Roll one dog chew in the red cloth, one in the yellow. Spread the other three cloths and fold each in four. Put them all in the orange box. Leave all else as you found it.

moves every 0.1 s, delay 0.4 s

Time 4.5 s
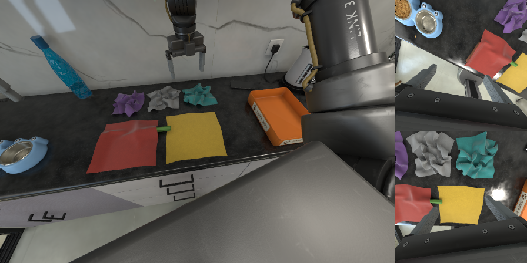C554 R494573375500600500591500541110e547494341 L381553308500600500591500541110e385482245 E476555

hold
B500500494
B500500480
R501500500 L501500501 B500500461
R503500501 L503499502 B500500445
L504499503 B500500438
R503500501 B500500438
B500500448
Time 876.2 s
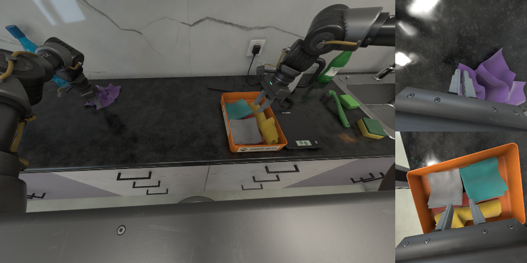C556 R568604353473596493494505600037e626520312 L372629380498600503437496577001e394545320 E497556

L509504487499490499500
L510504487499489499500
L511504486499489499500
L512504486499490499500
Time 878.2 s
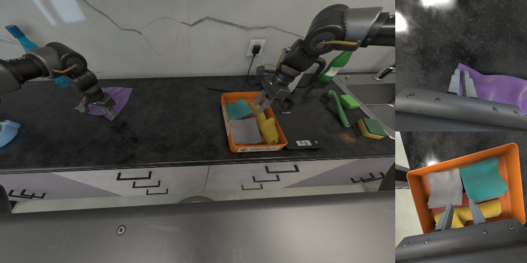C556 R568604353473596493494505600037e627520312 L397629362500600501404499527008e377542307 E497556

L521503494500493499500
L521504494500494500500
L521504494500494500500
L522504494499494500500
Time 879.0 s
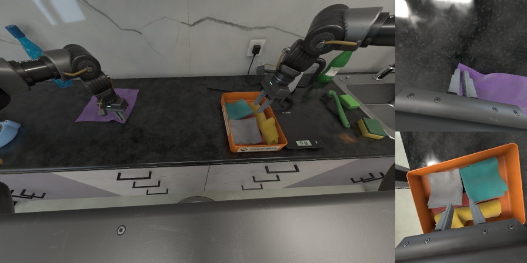C556 R568604353473596493494505600037e627520312 L413629357500600500400500509008e380544310 E497556

L524503495500496500500
L523504496499496500500
L521504496499496500500
L518504496
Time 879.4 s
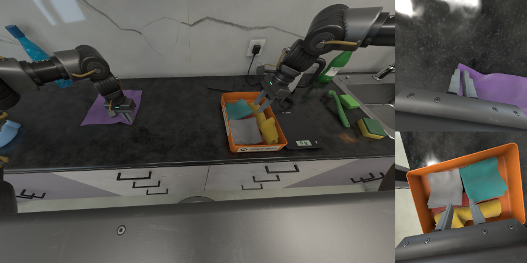C556 R568604353473596493494505600037e627520312 L422629355500600500400500502008e383544313 E497556

L515504496500498500500
L511504497500498500500
hold
hold
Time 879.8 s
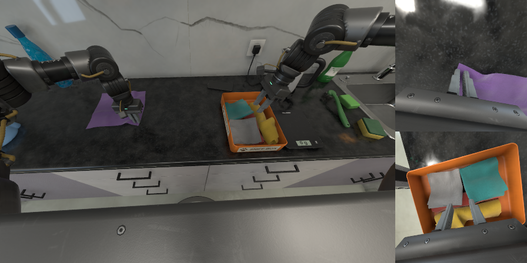C556 R568604353473596493494505600037e626520312 L430629354499600500400499497008e387545315 E497556

hold
hold
hold
L501503499
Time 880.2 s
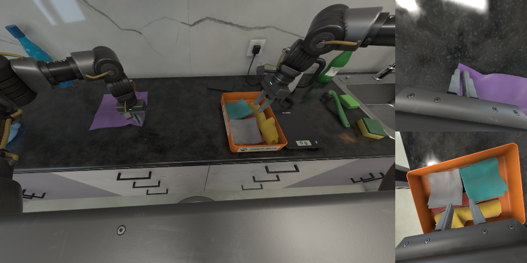C556 R568604353473596493494505600037e627520312 L433629353499600500400499495008e389545316 E497556

L505503498
L510503496500499499500
L514503494
L516503493499498500500
L518503493499498500500
L519503493
L520503492500498499500
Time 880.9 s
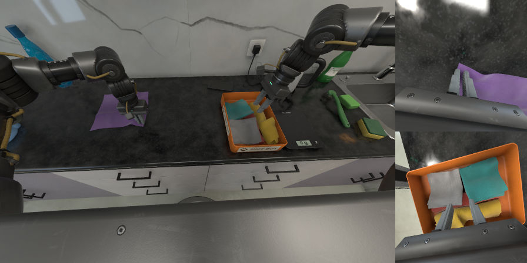C556 R568604353473596493494505600037e627520312 L436629352500600500400500494008e390546317 E497556

L520503492
L521503492500498500500
L521503492500498500500
L521503492499498500500
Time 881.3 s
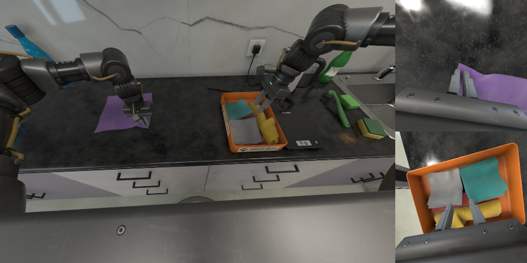C556 R568604353473596493494505600037e627520312 L443629350500600500400500491008e394546319 E497556

L520503491499498500500
L521503492499498500500
L520503492500498499500
L521503492500498499500
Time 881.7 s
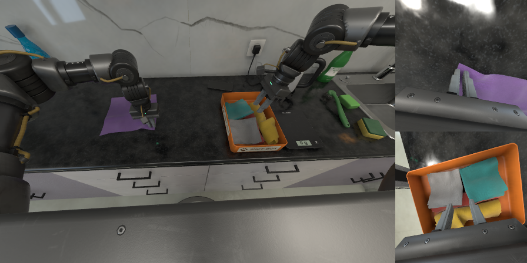C556 R568604353473596493494505600037e627520312 L451629347500600500401500489008e398547322 E497556

L521503492500497500500
L522503492500497500500
L522503493500497500500
L523503492
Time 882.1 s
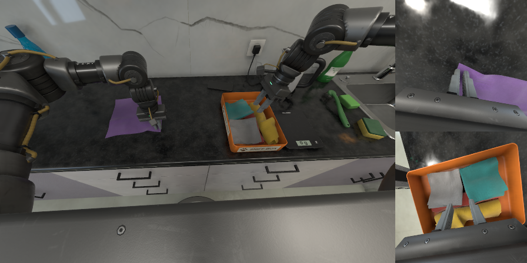C556 R568604353473596493494505600037e627520312 L458629344500600500401500486008e403548324 E497556

L523503492499497500500
L523503492499497500500
L524503493500497499500
L523503493500497499500
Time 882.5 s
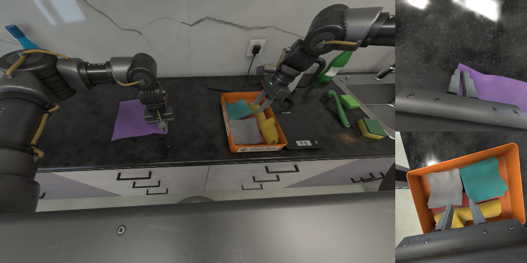C556 R568604353473596493494505600037e627520312 L467629341500600500402500482008e411548326 E497556

L522503493500497500500
L521503493500497500500
L521503493500497500500
L519503494
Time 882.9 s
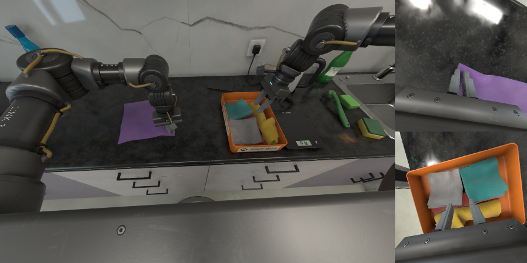C556 R568604353473596493494505600037e627520312 L476629338501600500402501478008e418549328 E497556

L517503495499498500500
L514503496
L511503496500498499500
L507503497
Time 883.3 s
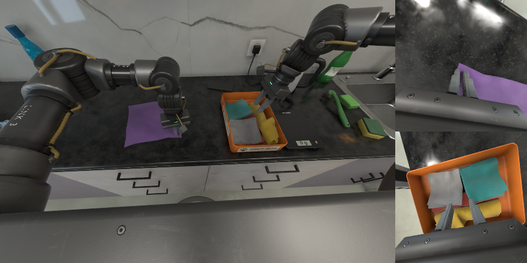C556 R568604353473596493494505600037e627520312 L483629336500600500403500475008e425549330 E497556

hold
hold
hold
R495499501e500499500 L499498500500499500500e501492500
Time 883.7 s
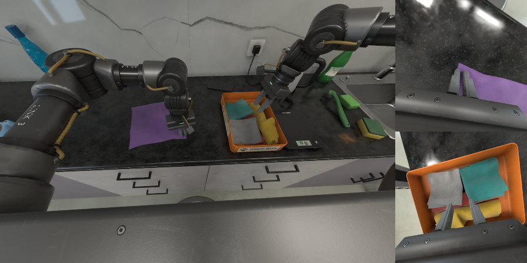C556 R568604353473596493494505600037e627520312 L488629335501600500404501472008e429550330 E497556

R490498501501499499503e492494504 L499494500e501485500
R485497501501499498500 L498489501500498501500e500481500
R482497501501499497505 L496487500500497501504e497482500
R478499501501499497500 L493488501500495500500e496482498
R476500502501498497500 L489489502500493500505e489484498
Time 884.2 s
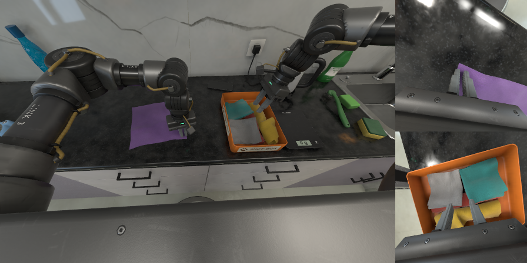C556 R566603353474596493493505600037e625519313 L488628334500600500404500471008e429547330 E497556

R472501503501498497500 L484490504499490500500e486482496
R469500504502498497504 L479490504499487500505e481479495
R465501503502498497500 L473491505500484500500e478476493
R463501503502498497500 L469490505500482500505e476473491
